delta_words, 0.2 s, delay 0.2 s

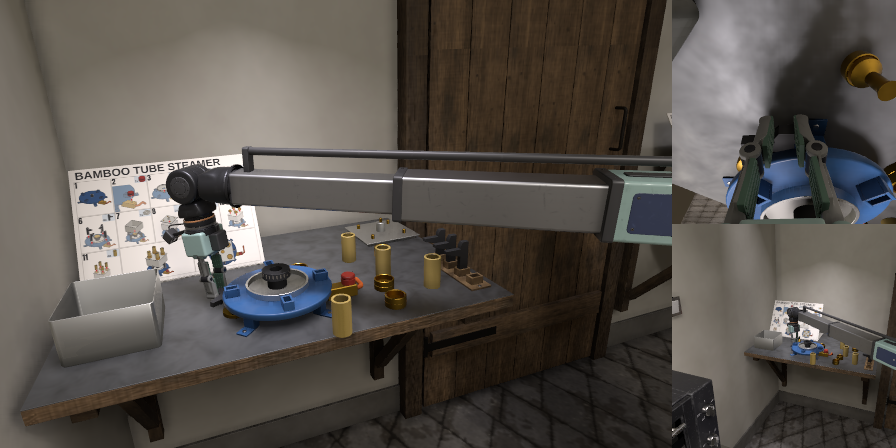R -273 399 819, 10 99 -4, 37 0 93, 20. Base. Camera 430, -2 31 95, 100 5 0

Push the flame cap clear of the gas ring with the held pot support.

R left 2 down 1 near 13 cw 3 tipright 1 close 20 B500500500
